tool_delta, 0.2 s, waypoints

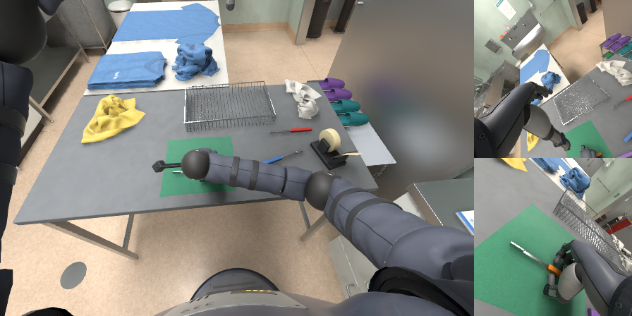R -118 596 371, 0 100 0, -6 0 100, 13, tips 17 27 107, 17 67 108, 7 44 74, -10 41 64, -22 40 58. L -18 126 488, 0 100 0, 10 0 -99, 96, tips 15 12 123, 21 -106 124, 4 -106 125, -13 -107 122, -28 -104 102. Base. Head -6 54. Camera 1436, 0 81 58, 100 0 0

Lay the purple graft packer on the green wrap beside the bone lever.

R496499472500500500501t500499499i501500501m500500499r500500502l501500501 B500500500 E499500
